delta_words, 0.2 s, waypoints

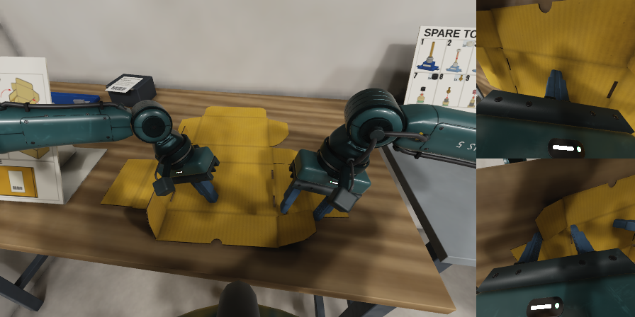R 120 362 260, -25 97 2, -97 -25 8, 57. L -59 401 324, 42 91 -4, -87 42 27, 0. Base. Head 0 42. Camera 417, 0 67 74, 100 0 0

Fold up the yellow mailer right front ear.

R right 7 down 1 near 1 tipleft 2 close 1 L down 11 tipaway 0 open 1 B500500500
